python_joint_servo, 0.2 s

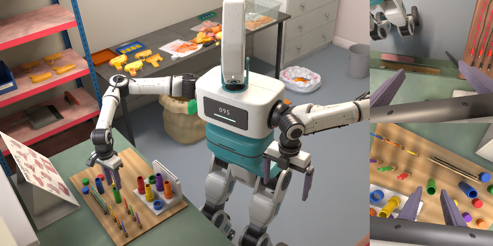R joints 102 53 -108 89 -83 82 35, 506 -325 116, 0 0 -100, 0 -100 0, 44. L joints 9 119 14 128 -53 89 -141, 289 333 285, 0 0 -100, 0 100 0, 128. Torso joints 316. Base. Camera 1161 690 1259, -60 -53 -60, -61 79 -9
right.servo_j([1.775, 0.920, -1.883, 1.548, -1.443, 1.428, 0.603])
right.gripper.move(0.044)
left.servo_j([0.153, 2.085, 0.238, 2.235, -0.928, 1.548, -2.462])
left.gripper.move(0.128)
torso.move(0.316)
base.move(0.000, 0.000, 0.000)

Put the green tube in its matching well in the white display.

right.servo_j([1.749, 0.919, -1.889, 1.550, -1.458, 1.400, 0.608])
